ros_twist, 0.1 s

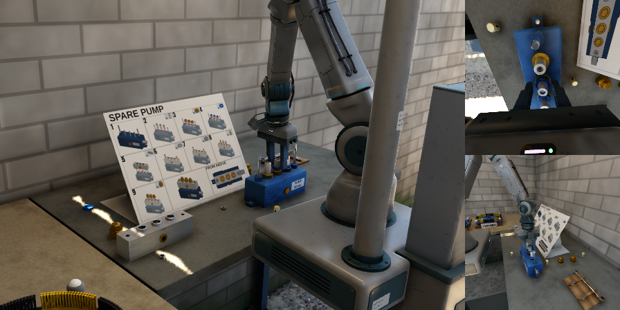R 419 -89 104, 1 -12 -99, 99 12 0, 36. Base. Camera -537 844 587, 74 -59 -33, -61 -79 4

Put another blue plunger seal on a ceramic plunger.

twist: {linear: {x: -0.002, y: -0.005, z: 0.015}, angular: {x: 0.25, y: 0.03, z: 0.00}}
gripper: {position: 0.036}
cmd_vel: {linear: {x: 0.000, y: 0.000}, angular: {z: 0.00}}
